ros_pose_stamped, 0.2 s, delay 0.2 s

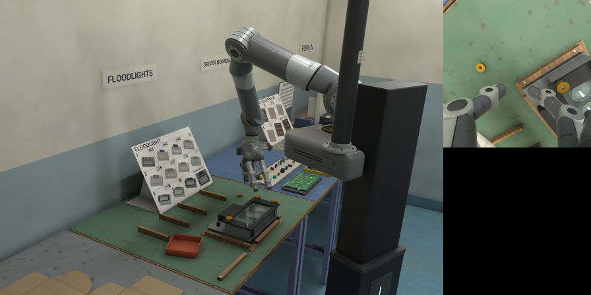R 537 -41 125, 0 -1 -100, -97 25 0, 35, tips 0 -31 176, 30 125 157, 0 28 178, -30 124 157. Base. Camera -790 1114 830, 76 -57 -31, -59 -81 4
pose: {position: {x: 0.5372, y: -0.0409, z: 0.1250}, orientation: {x: 0.611, y: -0.791, z: 0.002, w: 0.004}}
gripper: {position: 0.0352}
thumb: {thumb_x: 0.0000, thumb_y: -0.0307, thumb_z: 0.1760}
index: {index_x: 0.0303, index_y: 0.1248, index_z: 0.1567}
middle: {middle_x: 0.0000, middle_y: 0.0278, middle_z: 0.1780}
ring: {ring_x: -0.0303, ring_y: 0.1242, ring_z: 0.1566}
base: {forward: 0.0000, left: 0.0000, turn_left: 0.000}

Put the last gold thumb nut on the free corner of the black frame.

pose: {position: {x: 0.6183, y: -0.0669, z: 0.0893}, orientation: {x: 0.741, y: -0.672, z: 0.001, w: 0.003}}
gripper: {position: 0.0350}
thumb: {thumb_x: 0.0000, thumb_y: -0.0309, thumb_z: 0.1759}
index: {index_x: 0.0303, index_y: 0.1248, index_z: 0.1565}
middle: {middle_x: 0.0000, middle_y: 0.0277, middle_z: 0.1779}
ring: {ring_x: -0.0303, ring_y: 0.1236, ring_z: 0.1571}
